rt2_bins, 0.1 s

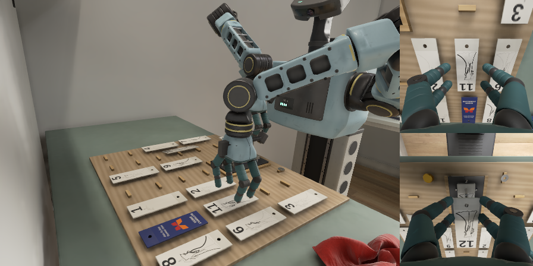R 287 -37 111, 1 0 -100, -2 100 0, 44, tips 19 -30 131, 19 30 131, -19 30 131, -19 -30 131. L 493 133 59, 0 0 -100, -1 100 0, 55, tips 19 36 131, 19 -36 131, -19 -35 131, -19 36 131. Base. Camera 837 515 357, -51 -80 -31, -85 53 3

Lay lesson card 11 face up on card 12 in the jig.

0 128 128 126 128 128 128 188 128 128 128 128 128 128 128 128 128 128 128 128 128 128 128 128 128 128 129 128 128 128 128 128 128 128 128 128 128 128 128 128 128 128
